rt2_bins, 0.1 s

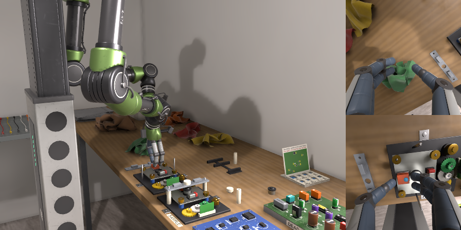R 249 -31 860, 4 -4 -100, -4 -100 4, 31, tips 0 -24 145, 12 24 147, -12 24 147. L 360 172 947, 27 -5 -96, -69 -70 -16, 34, tips 0 26 145, 12 -25 146, -12 -25 147. Base. Camera -282 -1184 1330, 46 86 -22, 88 -47 -2

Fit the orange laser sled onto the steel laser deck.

0 128 128 129 130 129 128 209 128 128 128 128 128 128 128 128 128 128 128 128 128 128 128 186 128 128 128 128 128 128 128 128 128 128 128 128
